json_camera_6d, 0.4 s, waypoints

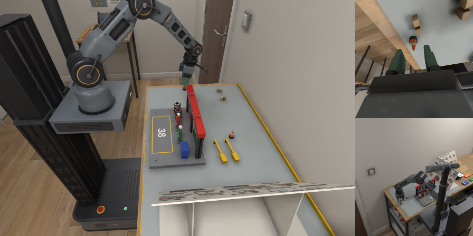R 44 -213 1038, -18 73 66, -7 66 -74, 44. Base. Camera 609, 1 -74 -67
{"arm": {"position": [0.044, -0.213, 1.038], "rotation": [0.981, 0.182, 0.074, -0.066, 0.664, -0.745], "gripper": 0.044}, "base": [0.000, 0.000, 0.000]}

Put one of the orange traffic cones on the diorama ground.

{"arm": {"position": [0.037, -0.180, 1.069], "rotation": [0.981, 0.179, 0.073, -0.067, 0.668, -0.741], "gripper": 0.038}, "base": [0.000, 0.000, 0.000]}
